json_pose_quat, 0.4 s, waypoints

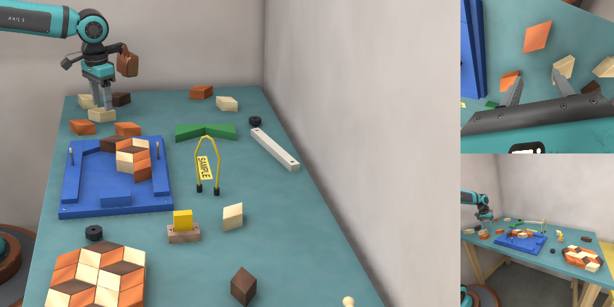R 475 -40 78, 4 -3 -100, -25 97 -4, 60. Base. Camera 112 -1746 757, 37 82 -44, 91 -41 0
{"arm": {"position": [0.475, -0.040, 0.078], "rotation": [0.018, -0.127, 0.992, -0.015], "gripper": 0.060}, "base": [0.000, 0.000, 0.000]}

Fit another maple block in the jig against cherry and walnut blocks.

{"arm": {"position": [0.481, 0.022, 0.067], "rotation": [0.001, -0.024, 1.000, -0.001]}}
